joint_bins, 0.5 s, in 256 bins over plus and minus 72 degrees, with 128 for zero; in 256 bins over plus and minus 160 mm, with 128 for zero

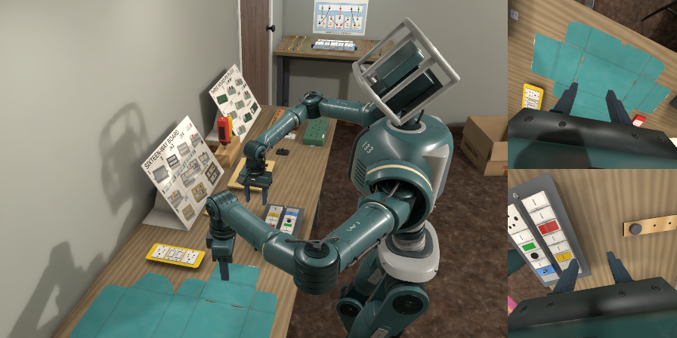R joints 85 29 -102 89 -94 76 -24, 483 -119 106, -1 -1 -100, 100 -8 -1, 53. L joints 96 65 -98 103 -87 87 -133, 444 333 211, -1 -1 -100, -16 99 -1, 53. Torso joints 467. Base. Camera 144 1129 1047, 23 -82 -53, -97 -26 -2

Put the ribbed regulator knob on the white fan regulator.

121 101 129 66 136 125 99 122 128 128 128 128 128 128 128 121 128 128 128 128
